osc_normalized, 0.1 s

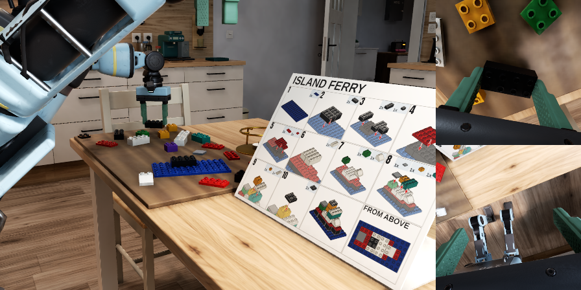R 419 -199 371, 0 0 -100, 0 -100 0, 110. L 498 628 54, 1 0 -100, -86 52 -1, 62. Base. Camera 190 -823 341, 34 91 -25, 94 -35 0

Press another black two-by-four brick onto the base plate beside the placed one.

[0.000, 0.000, 0.000, 0.000, 0.000, 0.000, -1.00, -0.004, -0.138, 0.044, 0.004, 0.013, 0.039, 0.06, 0.000, 0.000, 0.000]
